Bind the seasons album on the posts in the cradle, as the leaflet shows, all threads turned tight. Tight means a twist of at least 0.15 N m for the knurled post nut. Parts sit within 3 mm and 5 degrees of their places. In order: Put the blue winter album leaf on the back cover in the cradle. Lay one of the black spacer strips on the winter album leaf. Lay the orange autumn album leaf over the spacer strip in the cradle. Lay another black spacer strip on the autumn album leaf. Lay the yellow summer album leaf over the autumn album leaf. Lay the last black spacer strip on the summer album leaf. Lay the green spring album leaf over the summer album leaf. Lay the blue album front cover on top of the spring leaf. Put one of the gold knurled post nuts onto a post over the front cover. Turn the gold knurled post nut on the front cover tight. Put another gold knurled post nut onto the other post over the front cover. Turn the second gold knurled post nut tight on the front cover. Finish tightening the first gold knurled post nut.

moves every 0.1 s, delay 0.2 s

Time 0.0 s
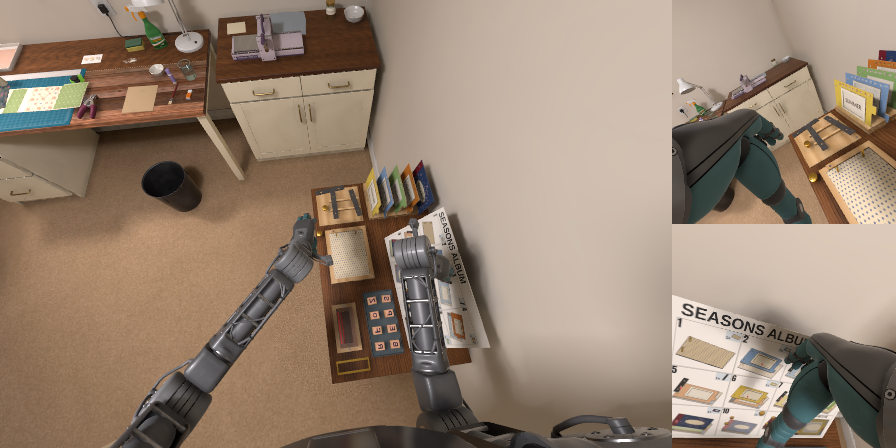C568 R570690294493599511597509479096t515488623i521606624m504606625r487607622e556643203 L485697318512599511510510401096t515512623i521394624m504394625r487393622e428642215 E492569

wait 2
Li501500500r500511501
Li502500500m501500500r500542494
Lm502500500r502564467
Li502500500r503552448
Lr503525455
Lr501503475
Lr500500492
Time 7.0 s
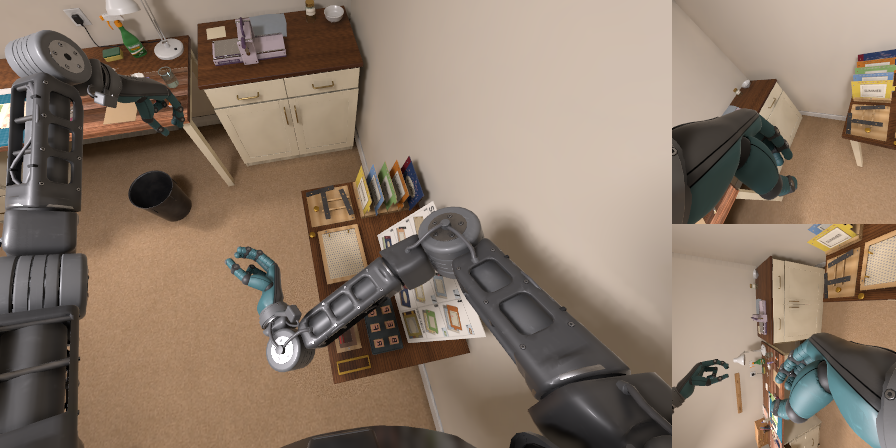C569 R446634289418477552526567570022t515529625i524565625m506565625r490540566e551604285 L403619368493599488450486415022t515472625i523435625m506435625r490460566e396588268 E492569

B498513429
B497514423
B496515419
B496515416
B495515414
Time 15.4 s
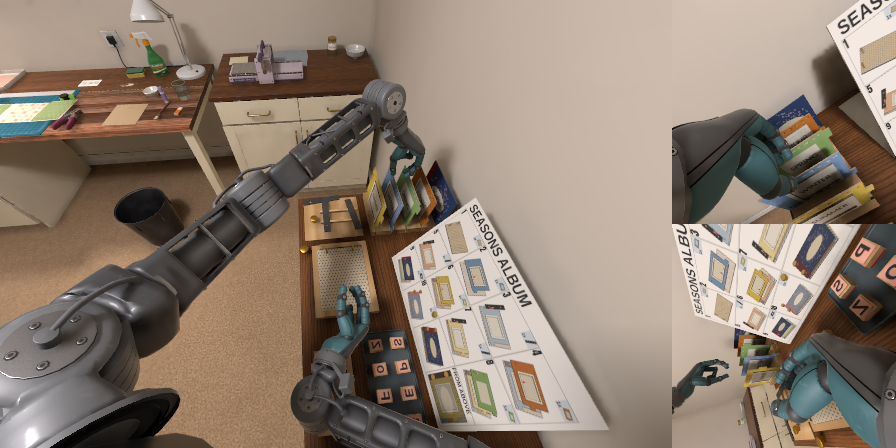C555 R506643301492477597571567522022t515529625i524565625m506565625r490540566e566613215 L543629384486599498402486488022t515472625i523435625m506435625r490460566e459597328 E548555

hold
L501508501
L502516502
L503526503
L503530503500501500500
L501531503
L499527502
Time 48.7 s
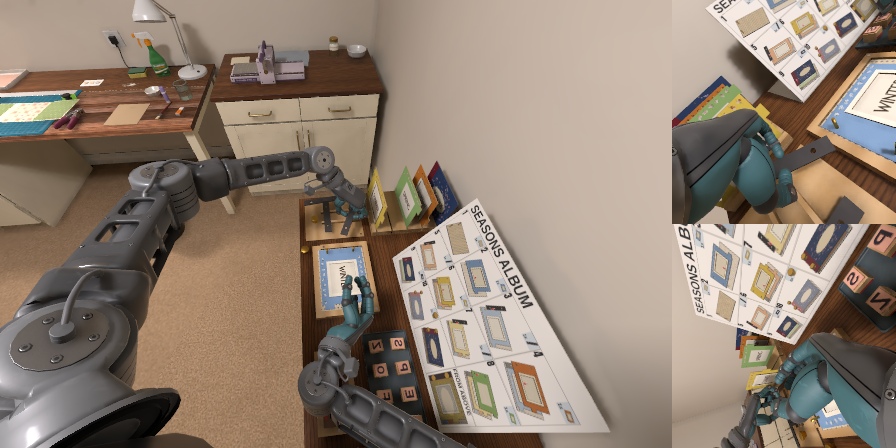C555 R509642307494477597572567520021t515529624i524565626m506565626r490540566e564620210 L508665370500600499406500535008t517470607i518438608m506455563r490457556e417594332 E548555

L496500485500519501500
L496499485500520501500
L495500485500520500500
L495499486500520500500
L496500485500519500500
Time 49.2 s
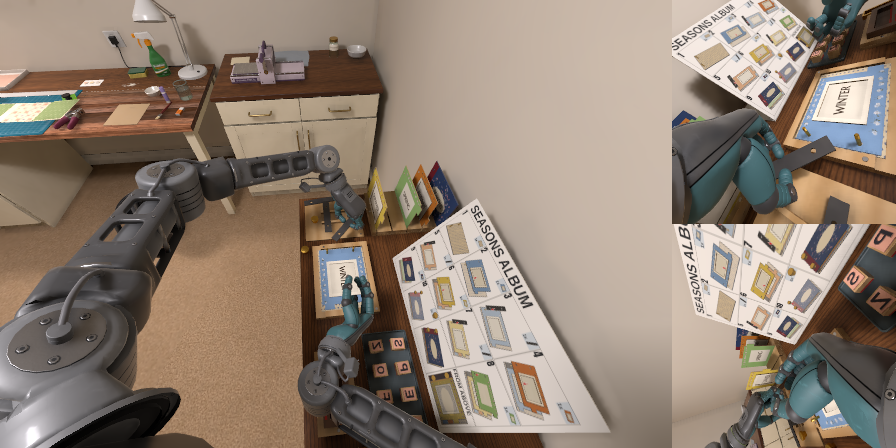C555 R509642307494477597572567520021t515529624i524565626m506565626r490540566e564620210 L506664362500600500423500564008t517470607i518438608m506455563r490457556e419594332 E548555

L497500485500519500500
L496500485499519500500
L495499486499520500500
L496499486500520500500
L497499485500520500500
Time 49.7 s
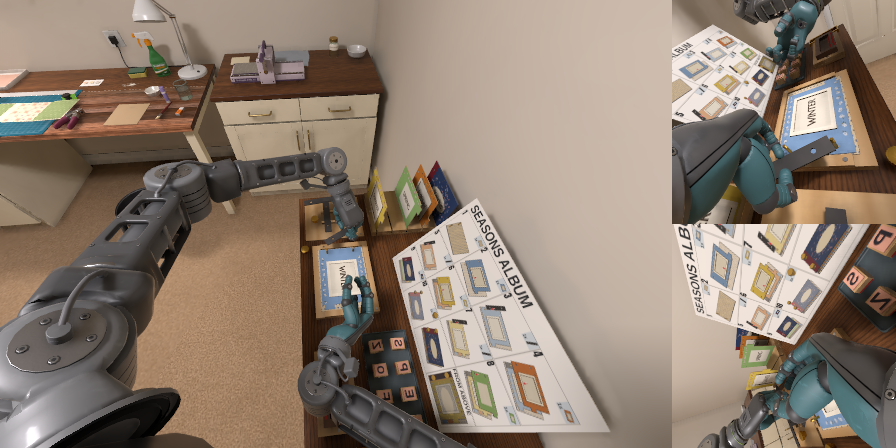C555 R509642307494477597572567520021t515529624i524565626m506565626r490540566e564620210 L504664355500600499450500586008t517470607i518438608m506455563r490457556e422595333 E548555

L496500485500519501500
L496500486500518501500t501496497e508498502
L496501486500517500500
L497502489500514500500
L498504493500510500500
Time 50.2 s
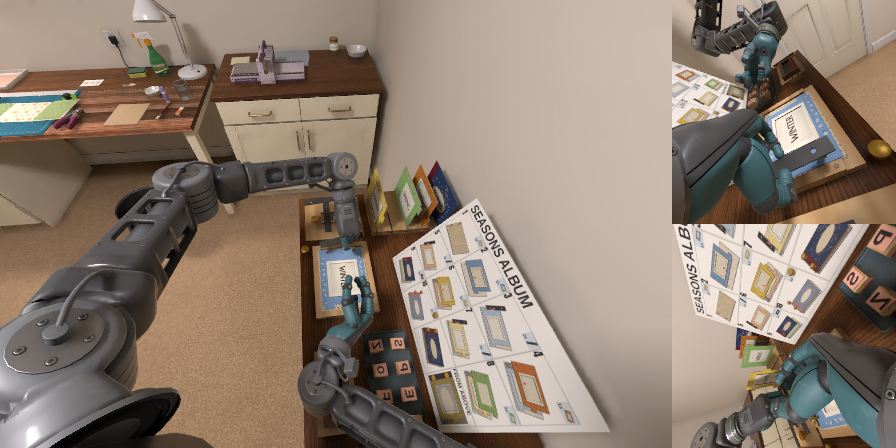C555 R509642307494477597572567520021t515529624i524565626m506565626r490540566e564620210 L502664348500600500480500598008t518470607i518438608m506455563r490457556e426595333 E548555

L499504496500505500500
hold
hold
hold
hold
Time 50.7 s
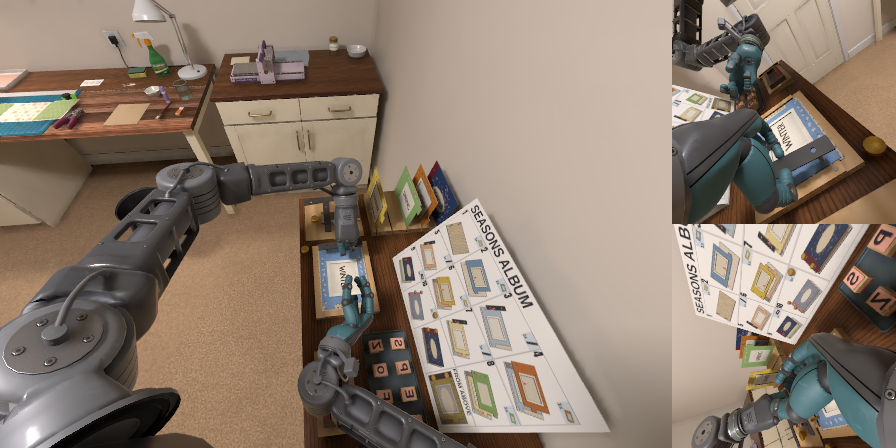C555 R509642307494477597572567520021t515529624i524565626m506565626r490540566e564620210 L501665346500600500490500599008t518470607i518438608m506455563r490457556e426595333 E548555

L501502500501500504500
L501505500501499508500
L502506499502498510500
L502507500502498509500
L501505500501499506500
L500504500
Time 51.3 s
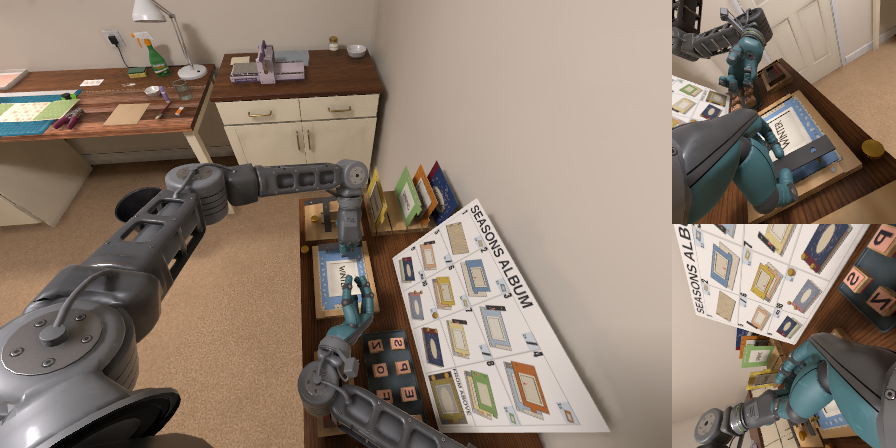C555 R509642307494477597572567520021t515529624i524565626m506565626r490540566e564620210 L501667346488599502488497599008t518470607i518438608m506455563r490457556e431596333 E548555

L500503500
L500504500
L500504500
L500504500
L500504500
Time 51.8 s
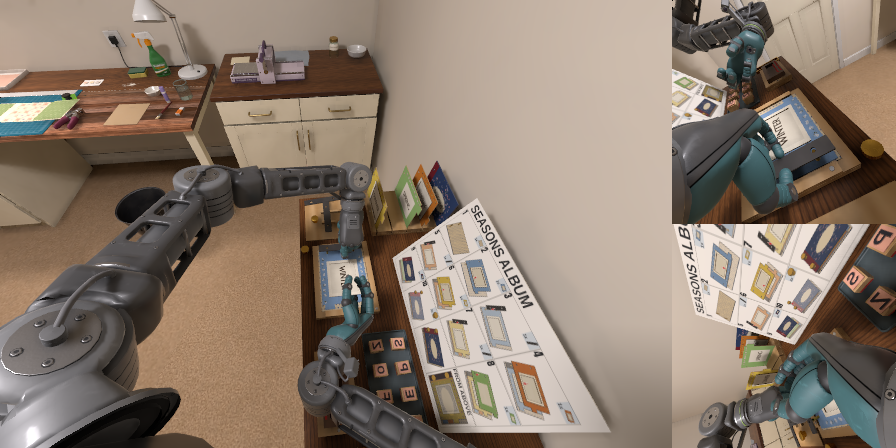C554 R511641309494477597572567520021t515529624i524565626m506565626r490540566e566619212 L503668348486599502487496599008t518470607i518438608m506455563r490457556e435596335 E548555

L500504500
L500503500
hold
hold
hold
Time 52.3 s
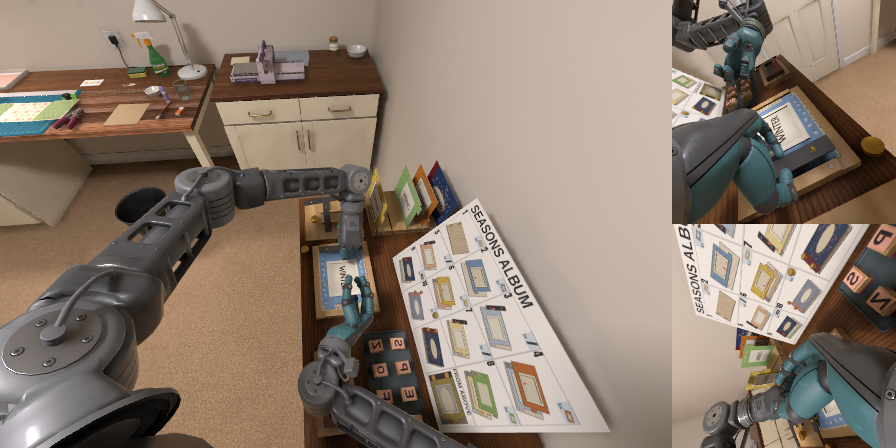C555 R509642307494477597572567520021t515529624i524565626m506565626r490540566e564620210 L501671346486599502488496599008t518470607i518438608m506455563r490457556e433598332 E548555

L500501500501500500500
hold
L499503499
L500505500
L500507500
L500506500t500497498i500503499
L500504500t500499499i500501500
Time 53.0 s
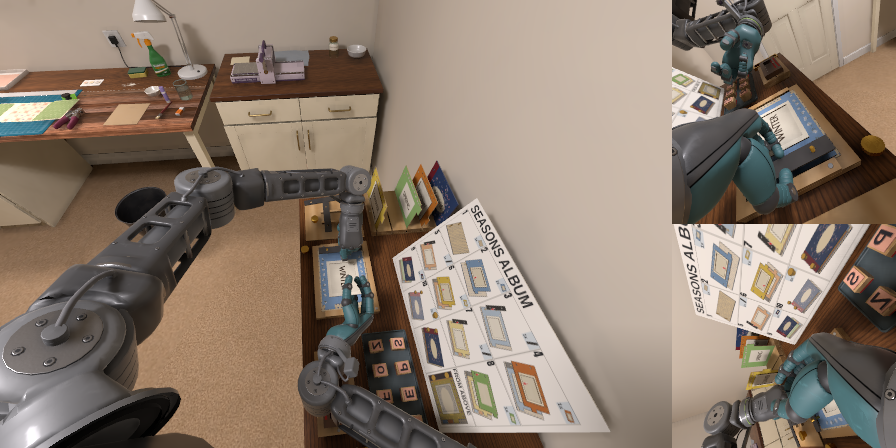C555 R509642307494477597572567520021t515529624i524565626m506565626r490540566e564620210 L501672346486599503488495599008t518470607i518438608m506455563r490457556e434598332 E548555

Lt500501500i500499500
Lt500504500i500497500
Lt500506500i500495500
Li499494500m500501505r500502504
Lt499502500i499496500m500502507r500501505
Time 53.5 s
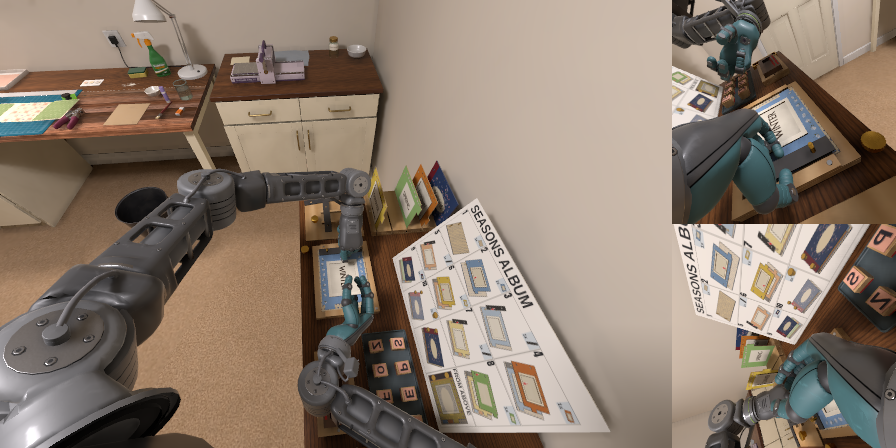C554 R511641309494477597572567520021t515529624i524565626m506565626r490540566e566619212 L503673348486599503487495599011t518472607i518436608m506455563r490457556e436598334 E548555

Lm500501509r500500506
L500499500m500500506r500501506
L500496500m500499504
L500492500r500502504
L500485500
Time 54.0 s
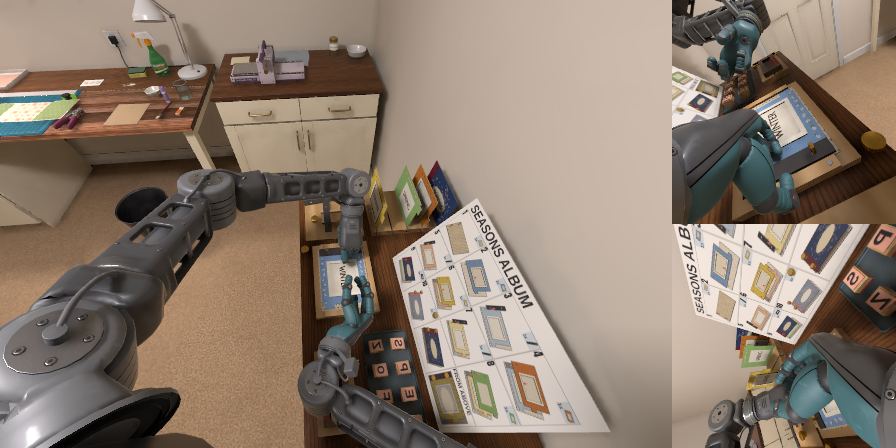C555 R509642307494477597572567520021t515529624i524565626m506565626r490540566e564620210 L501674346486599503488495599016t517475607i517431608m506457572r490459563e434598332 E548555

L500479500m500500501r500500501
L500478500e494489503
L500481500
L500488500
hold
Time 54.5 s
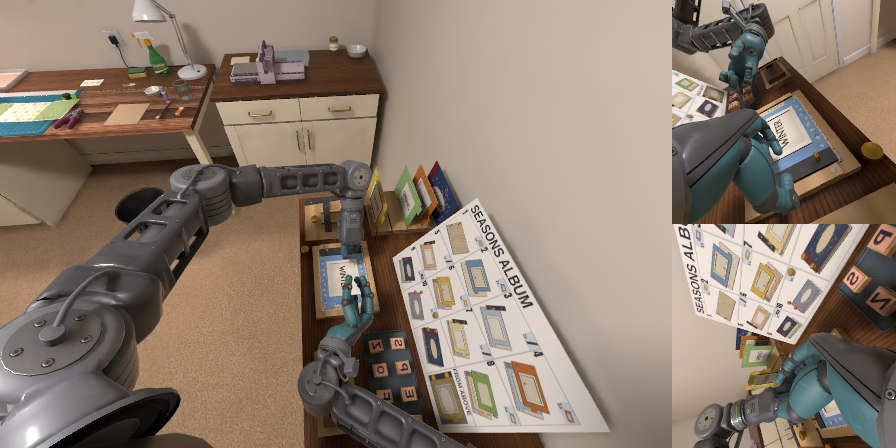C554 R511641309494477597572567520021t515529624i524565626m506565626r490540566e566619212 L503664348486599503487495599016t517475607i517431608m506456574r490460566e433594336 E548555

hold
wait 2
Lt501502504i500497506m500500504
Lt501511513i501485515m499495522
Lt500525517i504472517m499472544
Lt498532512i506469509m500448544
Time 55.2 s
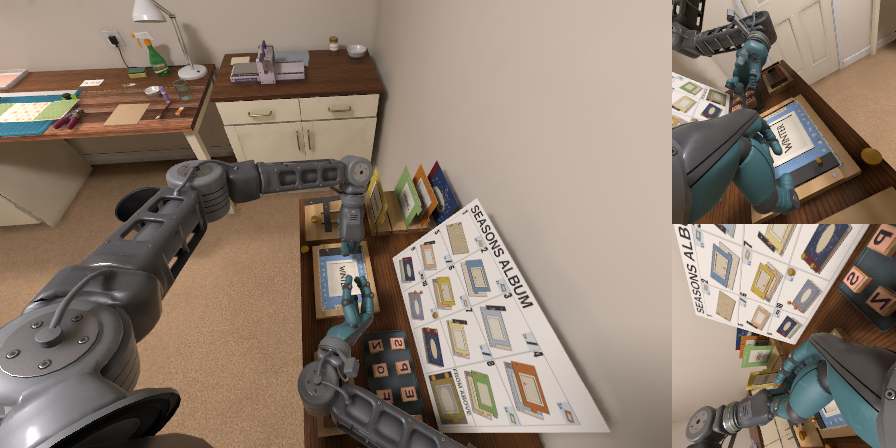C555 R509642307494477597572567520021t515529624i524565626m506565626r490540566e564620210 L501663346486599503488495599019t517476609i517429612m506457577r490460566e431594333 E548555

Lt499525504i505482502m501448528
Lt498513499i504492499m502462508
Lt499506499i502497499m501482501
hold
hold
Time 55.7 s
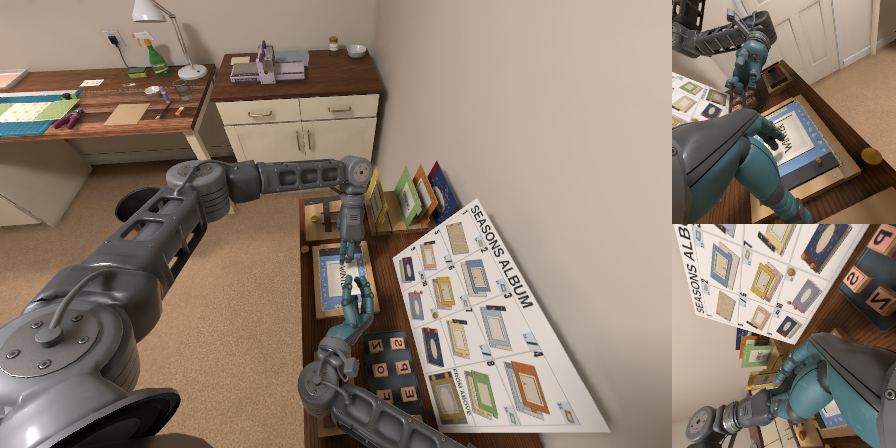C554 R511641309494477597572567520021t515529624i524565626m506565626r490540566e566619212 L503662348486599503487495599096t516510623i523396625m506399626r490460566e433593336 E548555

Li500497499
L500499501t500495502i500503500m500505500
L501495503501497499500t500483502i500509500m500511500
L503489506503493498500t500484501m500511500
L505483510505488496500t500489500m500511500
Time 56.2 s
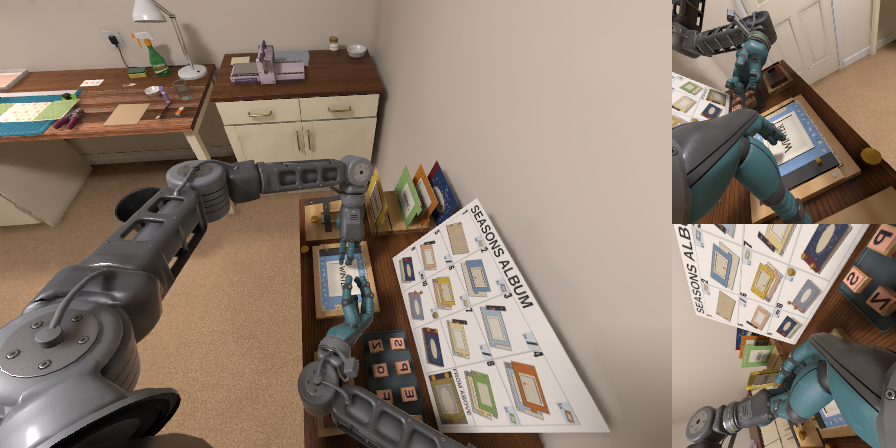C555 R509642307494477597572567520021t515529624i524565626m506565626r490540566e564620210 L502662346486599503486495599092t515508624i523402627m506399626r490460566e431594334 E548555

L507479514506485495500i500506499m500511500
L507476515506483495500i500510500m500511500
L508476515506483495500t500499498i500511500m500512500
L508475515506483495500t500492500i500511500m500512500
L508475515506483495500t500489500i500511500m500512500
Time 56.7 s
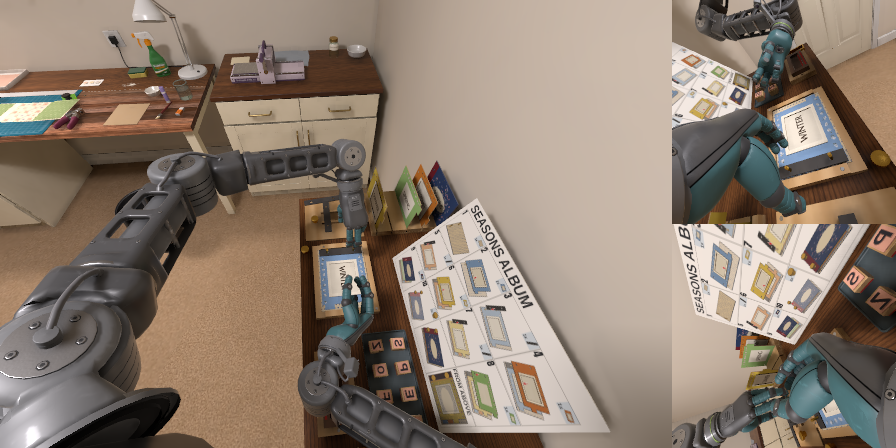C554 R511641309494477597572567520021t515529624i524565626m506565626r490540566e566619212 L507651355492599510461487591064t515496625i523416626m506417626r490460566e426589336 E548555

L508475516506483495500t500490500i500512500m500513500
L508476515507483495500t500491500i500512500m500506500
L508476515507483495500t500490500i500507500m500506500e488487500
L509476515507483495500t500489500i500504500
L512478515506483495500t500499499i500502499m500503499
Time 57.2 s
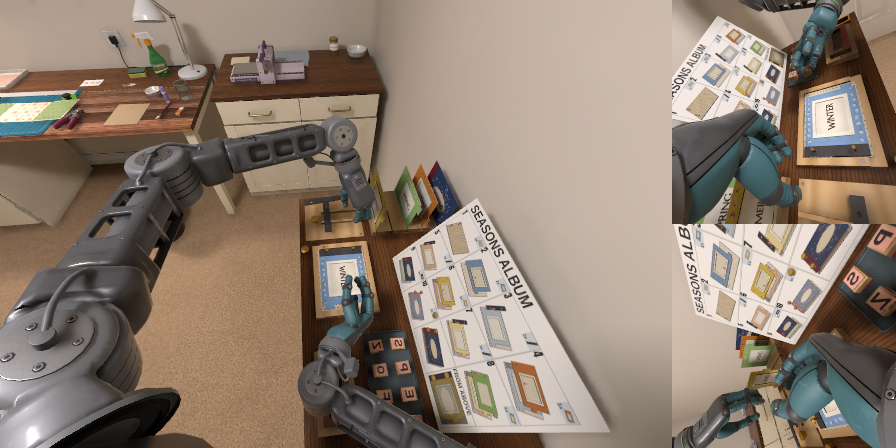C555 R509642307494477597572567520021t515529624i524565626m506565626r490540566e564620210 L509640361496598520435482574034t515481625i523433626m506431626r490460566e418585334 E548555

L518482513506483495500t500495499i500504499m500504499r500500499
L529489512506482495500t500498499i500501499m500502499r501500500
L540494511507482494500t500492499i500502499m500503499r500500499
L549500509507483494500t500491498i500503499m500503499r500500497
L553503508507483495500t500493499i500503500
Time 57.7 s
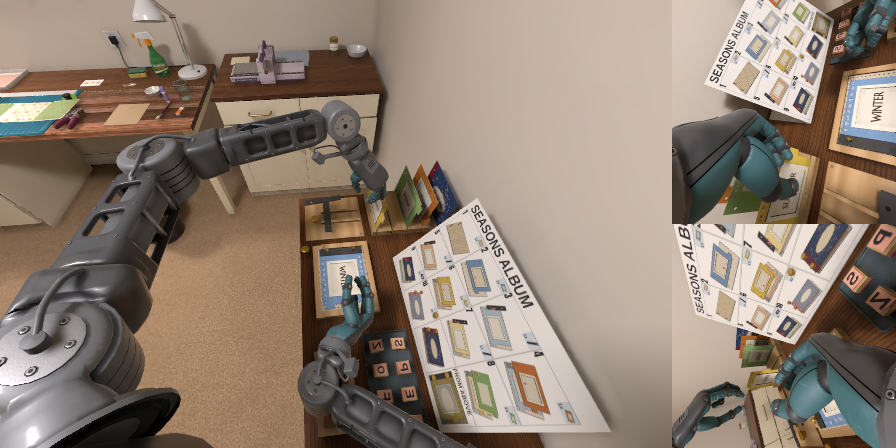C554 R511641309494477597572567520021t515529624i524565626m506565626r490540566e566619212 L523631370496596529414482548022t515474624i523436625m506436625r490460565e423582337 E548555

L555504508507483495500t500501501i500497501m500497501r500500502
L556504508507483495500r500500503e544502499
L555505508507483495500e547500497
L555505508507483495500
L553505509507484495500
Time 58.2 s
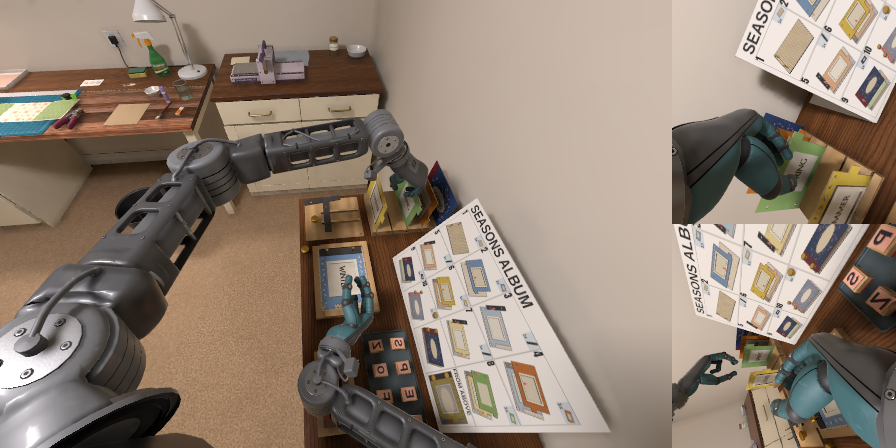C555 R509642307494477597572567520021t515529624i524565626m506565626r490540566e564620210 L548633373494592539403486518021t515471624i523435625m506435625r490460566e442584335 E548555

L549506510507485495500
L537509514505488497500
L523511516504492498500
L510511517
L502510514
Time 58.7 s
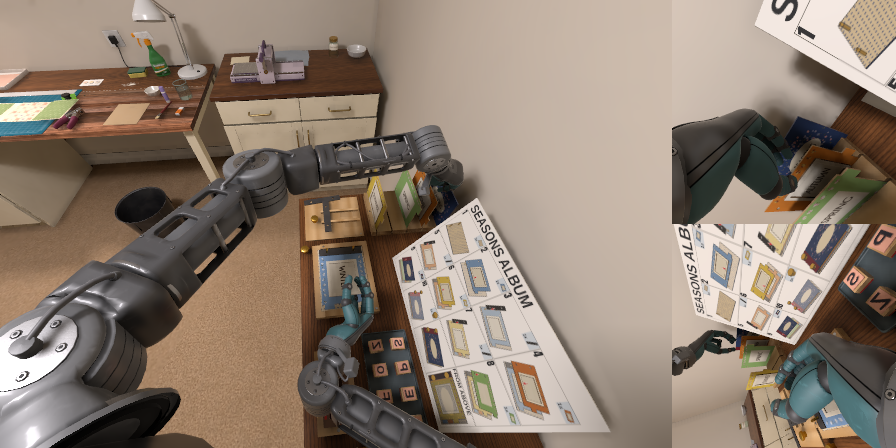C555 R509641307494477597572567520021t515529624i524565626m506565626r490540566e564620210 L569636379490589545400492494022t515471624i523434625m506435625r490460566e465586329 E548555

hold
L499502503
hold
L500500500500499500500
L500500500
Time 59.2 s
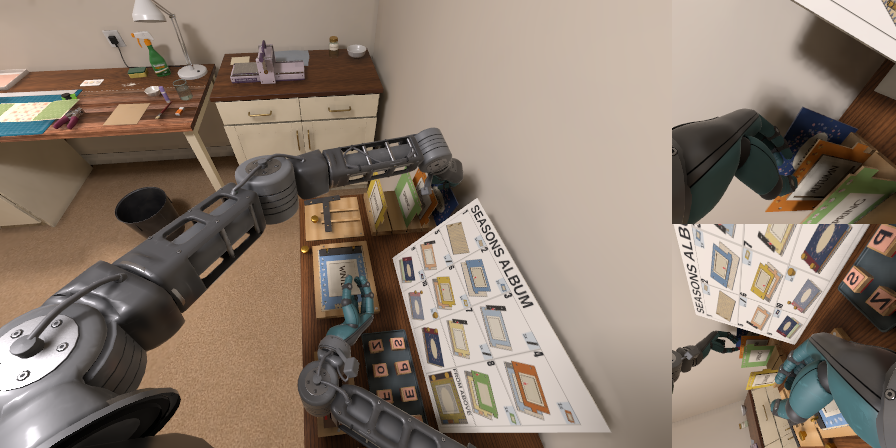C554 R511641309494477597572567520021t515529624i524565626m506565626r490540566e566619212 L571638385490588546401492494022t515471624i523434625m506435625r490460566e469586330 E548555

hold
hold
L499504503
L499509506
L498514509
L498516510
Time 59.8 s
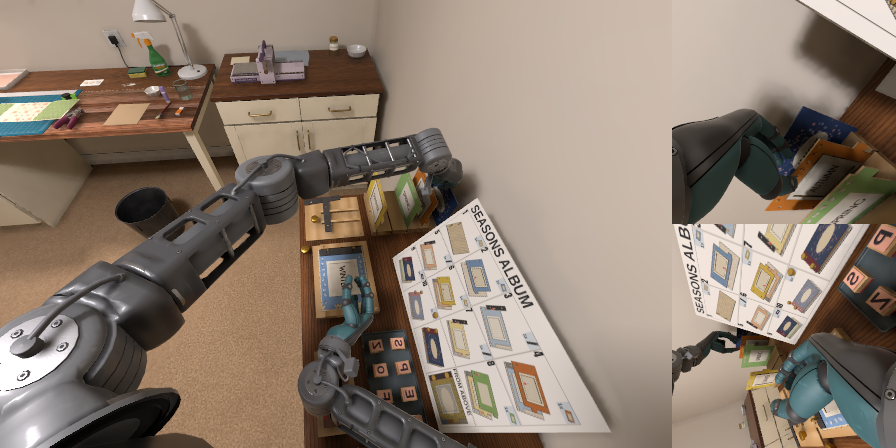C554 R511640309494477597572567520021t515529624i524565626m506565626r490540566e566619212 L571639386490588546401492493022t515471624i523434625m506435625r490460566e470587330 E548555

L497516510
L497512508
L499507505
hold
hold
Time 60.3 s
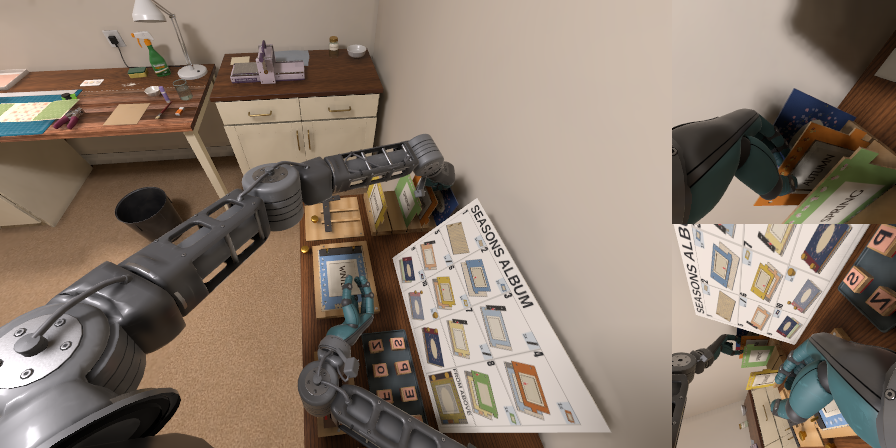C555 R509641307494477597572567520021t515529624i524565626m506565626r490540566e564620210 L568647388490588546401492493022t515471624i523434625m506435625r490460566e470590326 E548555

Lt500495500i500504500m500505500
hold
Li500504500m500505500
Lt500496500i500505500m500505500
Lt500496500m500505500
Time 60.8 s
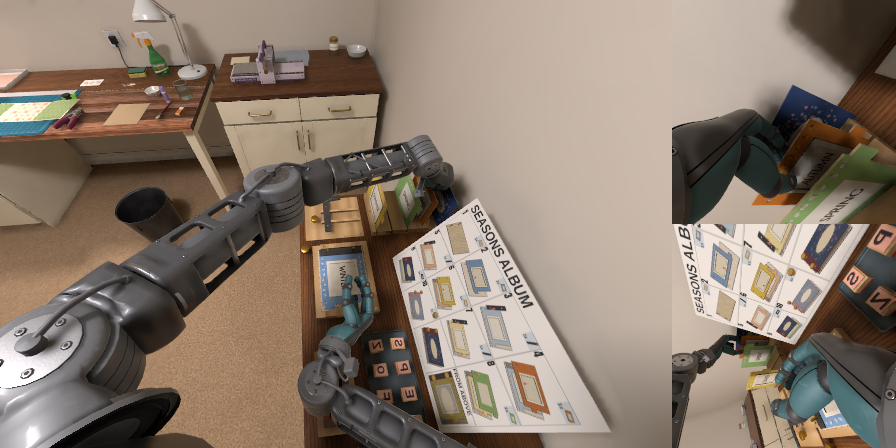C554 R511641309494477597572567520021t515529624i524565626m506565626r490540566e566619212 L570646391490588546401492493014t515467624i523438625m506439625r490460566e472589328 E548555

Li500505500m500505500
Lt500496500i500505500m500505500
Lt499496500i500505500m500505500
Lt499498500i500505500m500505500
Lt500494498i500503499m500503498
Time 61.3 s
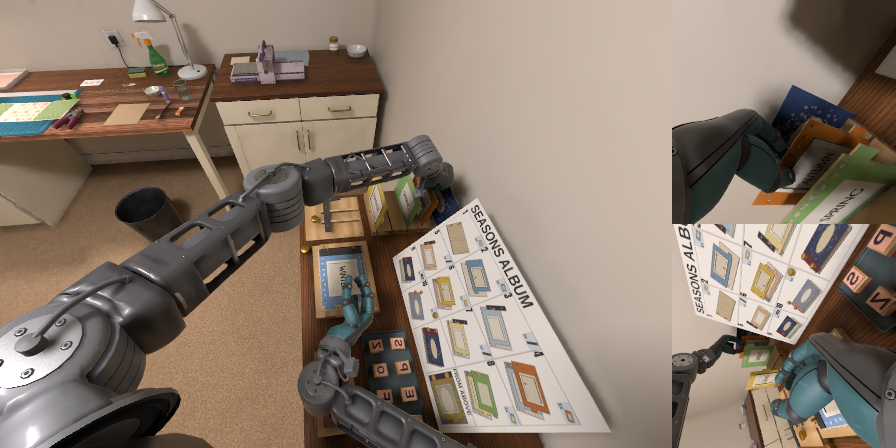C554 R511641309494477597572567520021t515529624i524565626m506565626r490540566e566619212 L570646391490588546401492493003t515463625i523444626m506445626r490460566e472589328 E548555

Lt502480491i498508496m499509494r500500498
Lt505467483i497514493m498514491r500500497
L500499500t506466482i496516492m498517490
L500493499i496517492r500500497
L501486499m496518490r500500497
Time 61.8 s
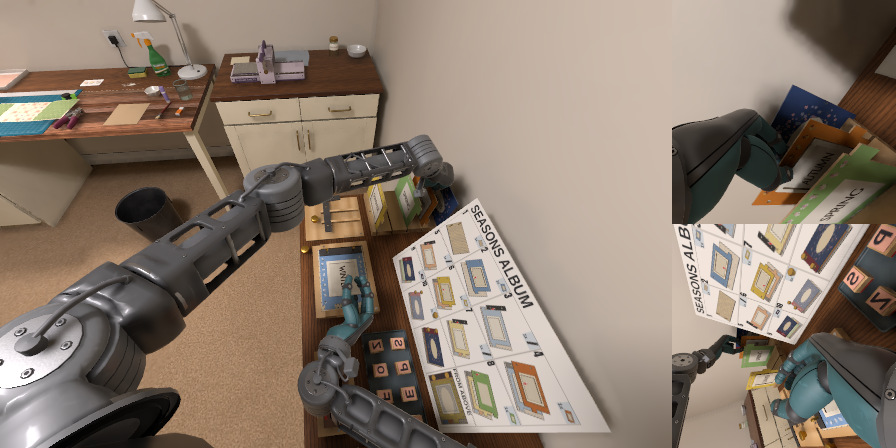C554 R511641309494477597572567520021t515529624i524565626m506565626r490540566e566619212 L570646391490588546401492493000t515458623i525447625m509447625r490460564e472589328 E548555

L501473500m497518489
L502462501i501517491r500500497e498481505
L502452501
L500449501
L497450499500500501500t503467482i495515493m498516490r500499498
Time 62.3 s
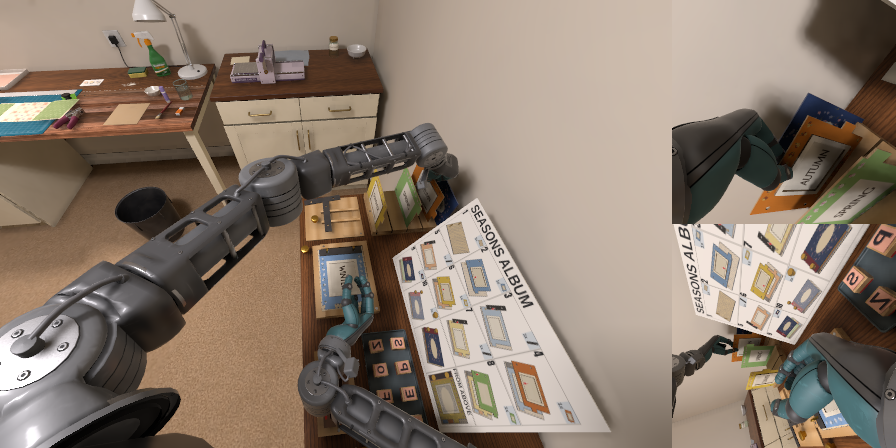C554 R511640309494477597572567520021t515529624i524565626m506565626r490540566e566619212 L571634391490588546401492493000t516459623i522447625m506449625r490460560e471582330 E548555

L492453498500500502500i494513494r500499498
L481465495500499504500
L469477493499498505500t502467482i494515493r500499498
L458489491499498507500e463491514
L451496489499498508500
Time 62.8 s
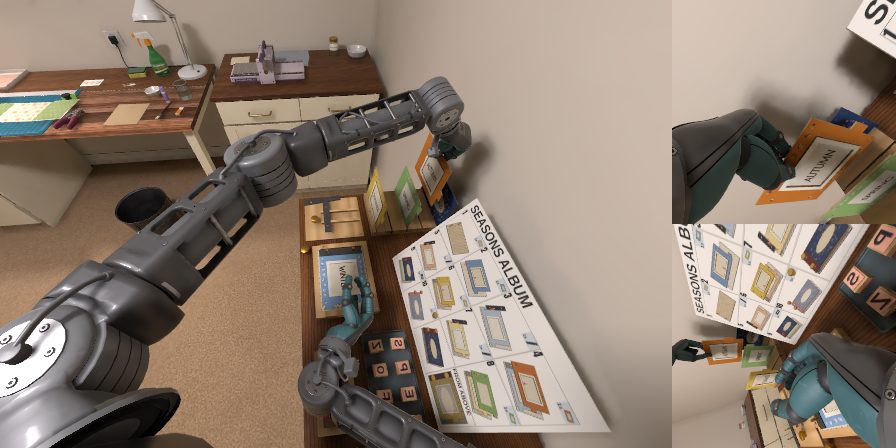C555 R509642307494477597572567520021t515529624i524565626m506565626r490540566e564620210 L564613387487588546401489492000t518459624i527448624m507449625r490459557e462576332 E548555

L448500488498498509500
L449500486498498509500
L455502480498498510500
L463504473498497511500
L473508463497496513500
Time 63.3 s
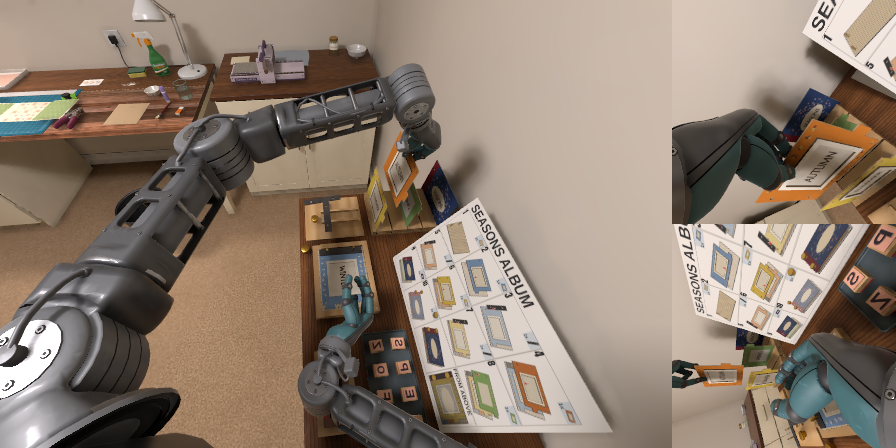C554 R511640309494477597572567520021t515529624i524565626m506565626r490540566e567619212 L541609383473586544404476489000t517459624i527449624m507449625r490458556e443572339 E548555

L480510455496496514500e497497500
L484511450496496514500e505496500
L486512450496495514500
L487513450497495514500
L488511453497496514500i492515492r500499500
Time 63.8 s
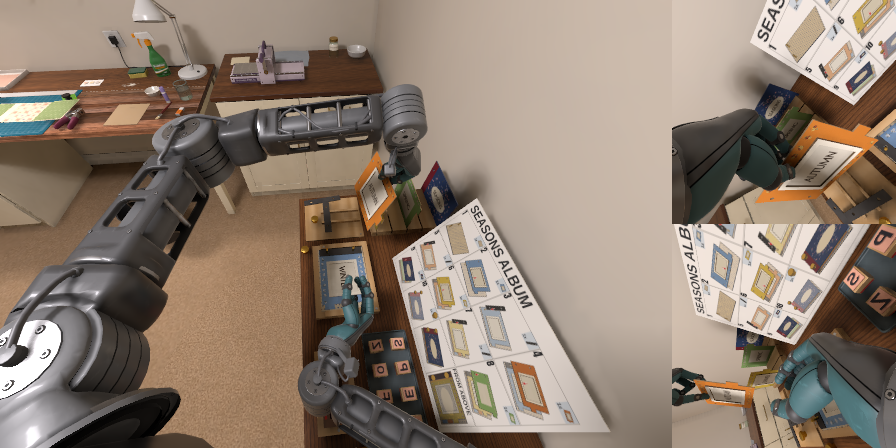C555 R509642307494477597572567520021t515529624i524565626m506565626r490540566e564620210 L526615360453580538412455485000t517459624i527449624m507449625r490458556e439573337 E548555

L490509461497497512500
L492506471498497509500
L495504484
Li496517491m498514491
Lt501474487i497514493m499511494
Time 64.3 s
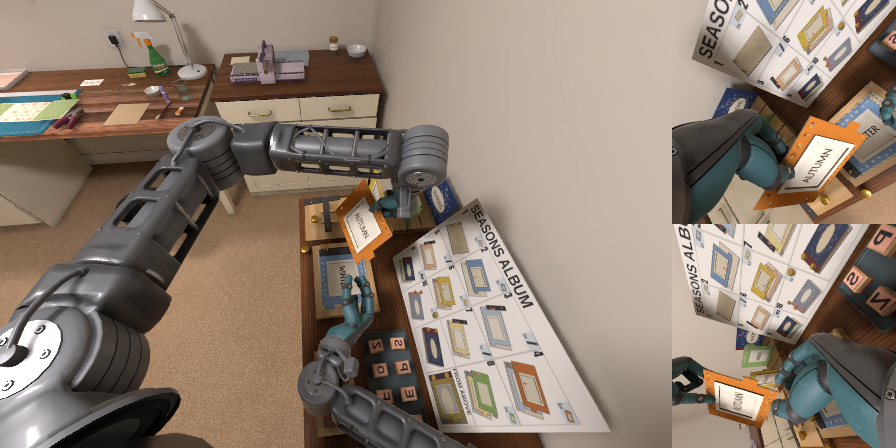C555 R509641307494477597572567520021t515529624i524565626m506565626r490540566e564620210 L520618340436570531423438482000t517459624i523447625m506449624r490457556e444574336 E548555

L501499501499500500500t500477489i497512494m499509495
L501499500i496512495
Lm497508495
R501501502501499499500
R504503505503498497500
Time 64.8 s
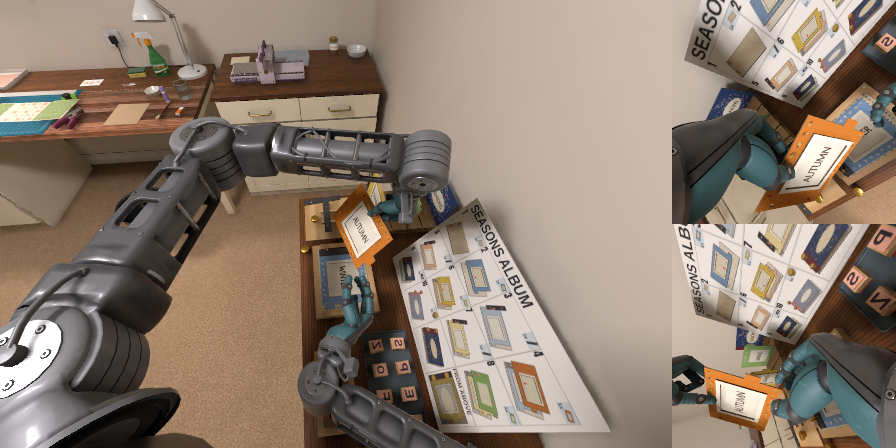C554 R511641309494477597572567520021t515529624i524565626m506565626r490540566e566619212 L522618342436570530424438482000t517459623i523447625m507449624r490457556e446573338 E548555

R507505509504497495500 L500500500
R508505514505497494500
R506504517505497494500
R503501519504497496500
R501498517503498498500
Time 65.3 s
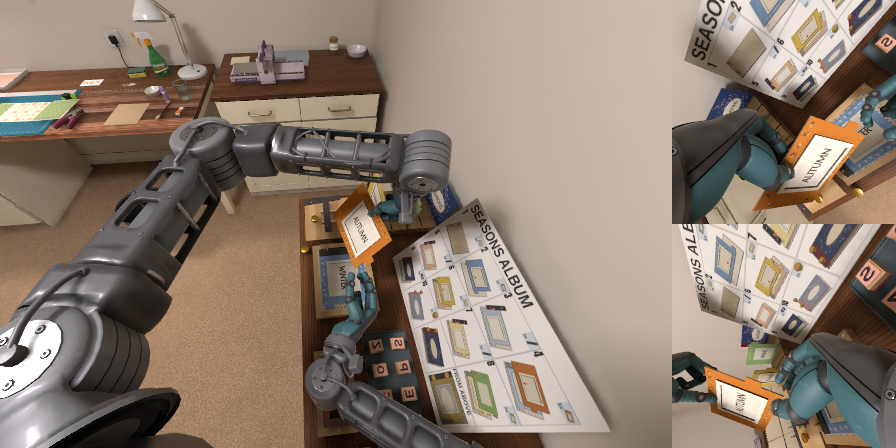C555 R511643311488472595575560527021t515529624i524565626m506565626r490540566e564618211 L520619340436570530424438482000t517459623i523447625m507449624r490457556e444574336 E548555

R499496514
R498497509
R499499505
hold
hold
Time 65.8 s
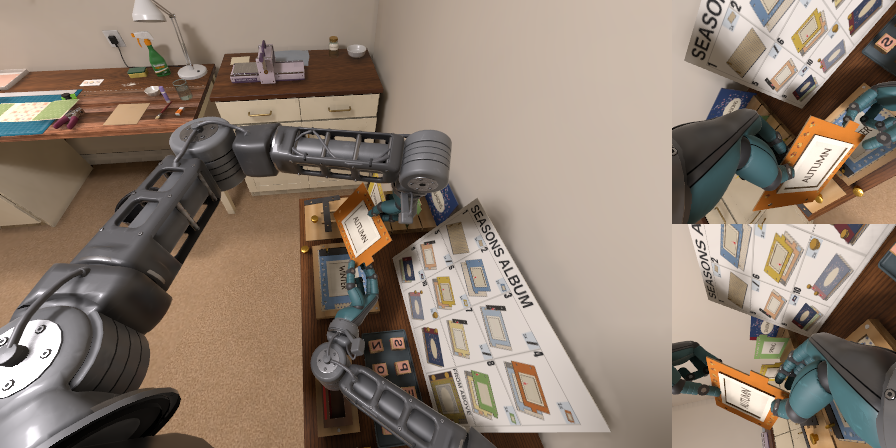C555 R511642318485469594576557531021t515529624i524565626m506565626r490540566e562617214 L520619340436570531424438482000t517459623i523447625m507449624r490457556e444574336 E548555

Rt500505500i500494500m500494500 Lt499478490i497513494m499510495
hold
Rt500505500i500494500m500494500
Rt500505500i500494500m500494500 Lt499477489m497509495
Rt500505500i500494500m500494500
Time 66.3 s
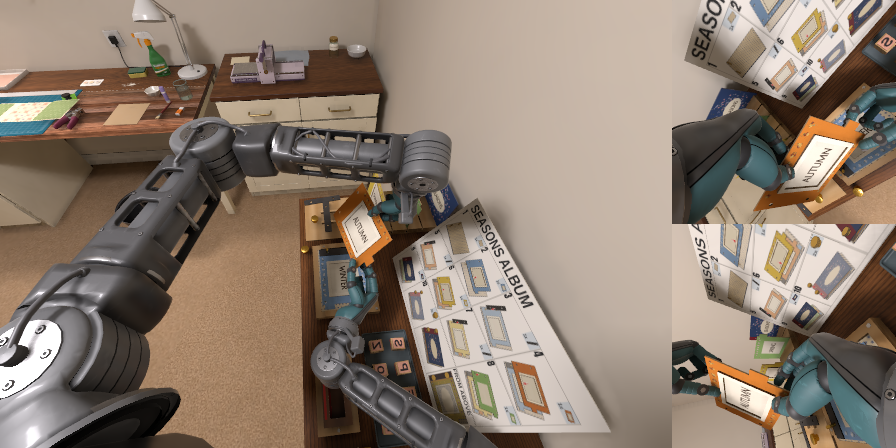C554 R513641320485469594576557531011t515533624i524559626m506559626r490540566e564616217 L522618342436570530424438482000t516459624i523447625m509449624r490457556e446573338 E548555

Rt500505500i500493500m500494500
Rt500505500m500494500
Rt500505500m500496499
Rt501514495i498492497m500494496r500500499 Lt500488496i499506498m500505498
Rt503527487i496486493m499488492r500500497 Lt501500500i501500500m500501500
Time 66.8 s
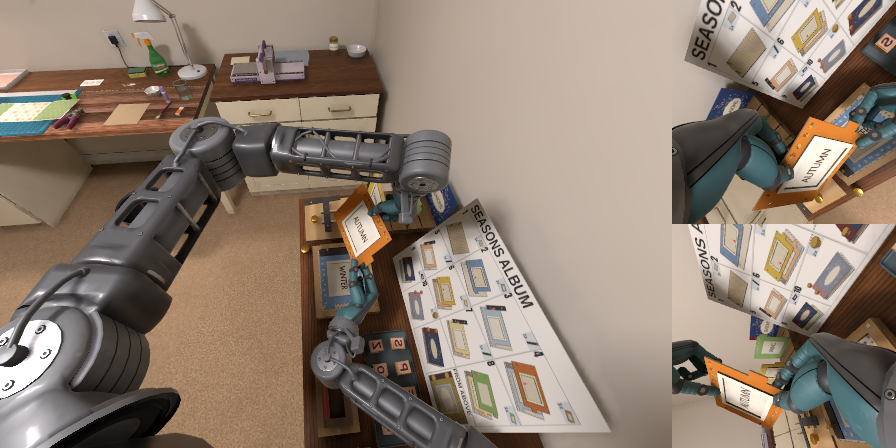C554 R513641320485469594576557531000t515538625i524552626m506552626r490540566e564616216 L522618342436570530424438482000t515459623i522447625m506449624r490457556e446573338 E548555

Rt505536479i494481490m498483489 Lt500502500i500498500m500498500
Rr500500497 Lt500504500i500496500m500496500
Rt505536480m497483490r500500497 Lt499510500i501489500m500487500r500501502
Lt499511500i500490500m500487500r500502506
Rr500500497 Lt499508500m500491500r500502508
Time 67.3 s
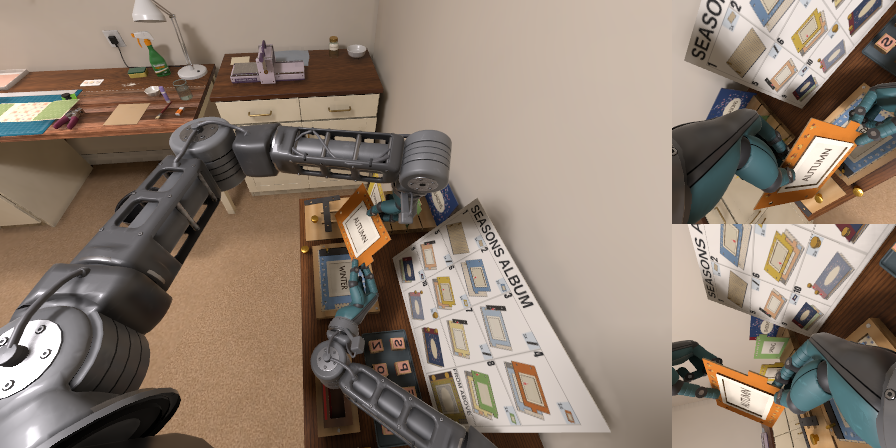C554 R513641320485469594576557531000t515540624i525551625m507552625r490540562e564616216 L521618342436570530424438482007t516465624i523442625m507444625r490457556e446573338 E548555

Lt500503500i500497500r500502506
Rr500501497 Lr500501504
Lr500500503
R498503499 L503497499r500500502
R494508498499501502500t506536480r500501498 L507492498500500499500
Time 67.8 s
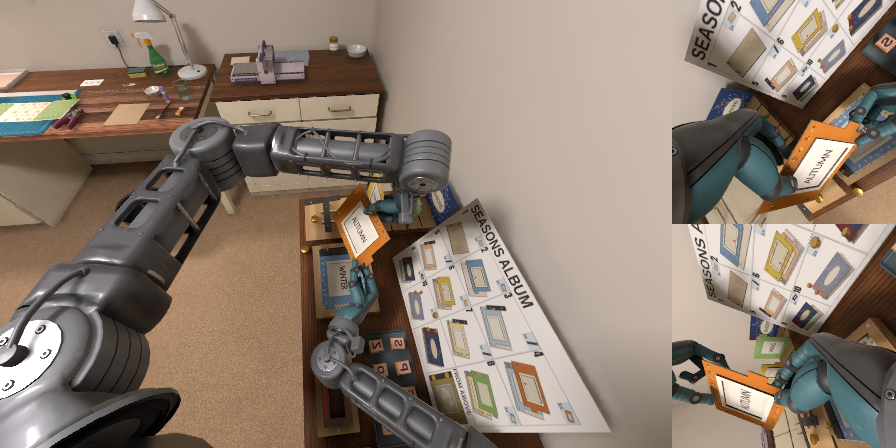C554 R513641320485469594576557531000t515540624i525551625m506552625r490541558e564616216 L522618342436570530424438482023t515472624i523435625m507435625r490460565e446573338 E548555

R490512496498501505500 L509488501498500496500
R487512494496502509500 L506488508497499493500
R486510493495504513500i494482491r500502499 L500492518495499489500
R487506493494505516500 L492499526493499485500
R487504493493505517500 L487504531492499483500e456503502
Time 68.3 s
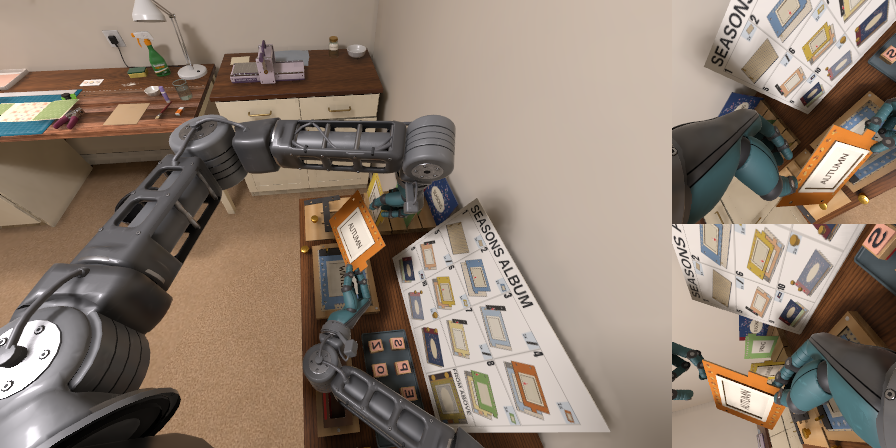C555 R507647316492472596570567525000t515540624i524551625m506551625r490542556e558622214 L523614342442577527418444484023t515472624i523435625m507435625r490460566e443573336 E548555

R487503492493504517500e488518489 L485505533492499482500
R488502493494504517500e486520486 L486505533492499482500
R489503492494505517500e485520486 L485506533492499482500
R489503493494505517500e485516490 L485506532492499482500
R489503493493505518500e486514492 L485506532492500482500
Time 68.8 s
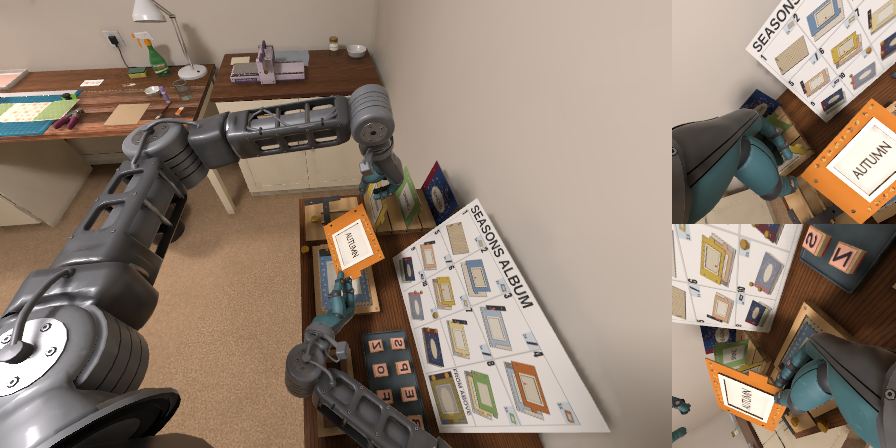C554 R503649314506484598548587511000t515540624i523551625m506551625r490544556e554629211 L519617360468594514405470488023t515472624i523435625m507435625r490460566e423575338 E548555

R489502493493504518500 L485507532492500483500
R489502493493504517500 L484511530493500484500
R489503493494504516500 L481518524494501487500
R489503493494505516500 L476528516496502492500
R490506494494504515500 L473538509498504496500
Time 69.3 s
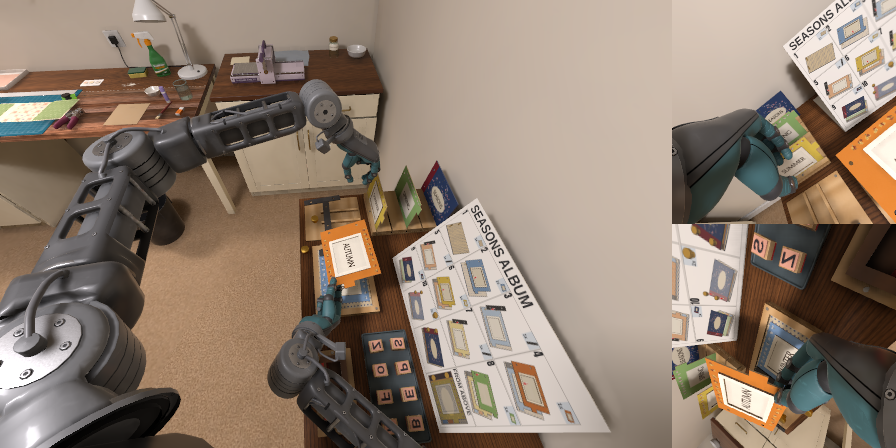C555 R496651309517499599520598497000t515540624i523551625m506551625r490544556e546635205 L509623372496600502400496491023t515472624i523435625m507435625r490460566e407578332 E548555

R493510495495503513500 L471544505499505498500
R495513497497502508500 L470546503500505499500
R498514498499502504500 L469545502500505500500
R499511500 L473540501500505501500
R500505500500500500500 L479532502500504500500
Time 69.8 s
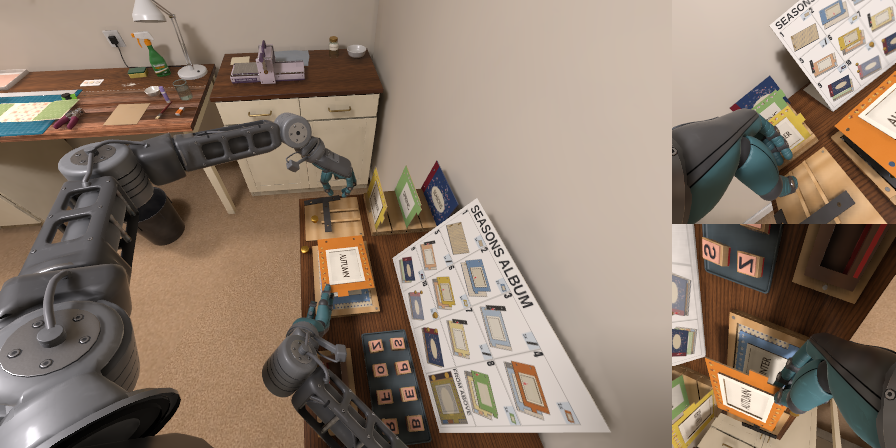C555 R492657306521510597501599489000t515540624i523551625m506551625r490544556e542638203 L495644375500600500400500499023t515472624i523435625m507435625r490460566e398581328 E548555

L487521501500503500500
R500500500 L493510501
hold
hold
hold
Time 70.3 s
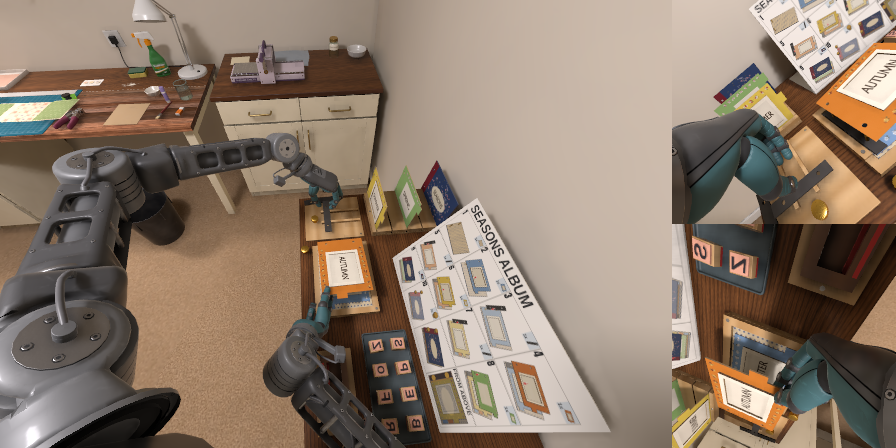C554 R494658308521510597501599489000t515540624i523551625m506551625r490544556e544638205 L490653378500600500400500503023t515472624i523435625m507435625r490460566e398581329 E548555

R500503500
R500506500501501500500
R500508499
R499509499501501499500
R499509499501501499500
R499508500
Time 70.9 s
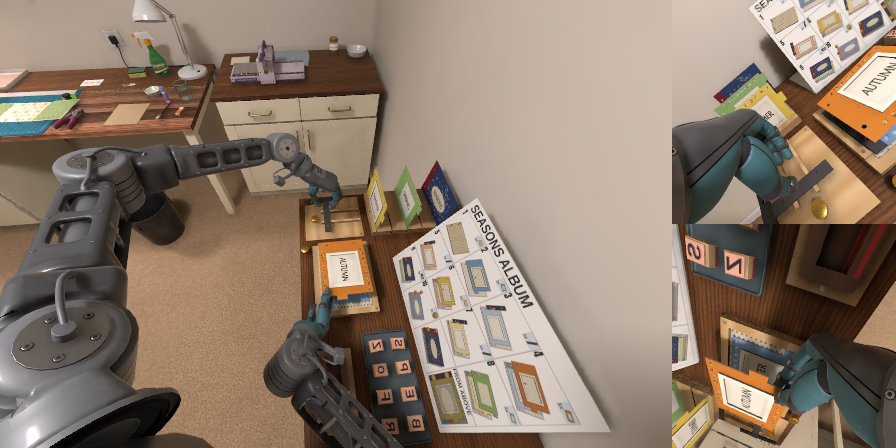C554 R494660308522509597501600490000t515540624i523551625m506551625r490544556e543638204 L490652378500600500400500503023t515472624i523435625m507435625r490460566e398581329 E548555

R500505500
R500502500499500500500
hold
R500500501498500500500
R500500501498500499500
